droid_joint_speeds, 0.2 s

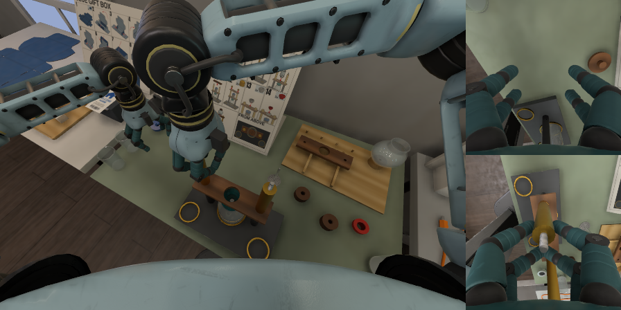R joints 117 9 -92 109 -64 84 -47, 298 55 1020, 0 0 -100, 83 -56 0, 18, tips 19 -16 130, 19 17 131, -19 5 126, -19 -4 126. L joints 82 57 -85 107 -95 90 4, 464 241 891, 0 0 -100, 71 -71 0, 62, tips 19 39 131, 19 -39 131, -19 -39 131, -19 39 131. Torso joints 650. Base. Head 0 58. Camera 123 2 1335, 53 0 -85, 0 -100 0

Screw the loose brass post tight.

[0.32, -0.16, -0.21, -0.09, 0.27, -0.25, 2.14, 0.97, -0.004, -0.004, 0.005, 0.000, 0.005, 0.010, 0.000, 0.004, 0.006, 0.000, -0.005, 0.006, 0.00, 0.00, 0.00, 0.00, 0.00, 0.00, 0.00, 0.44, 0.000, 0.000, 0.000, 0.000, 0.000, 0.000, 0.000, 0.000, 0.000, 0.000, 0.000, 0.000, -0.001, 0.000, 0.000, 0.00, 0.00, 0.00]
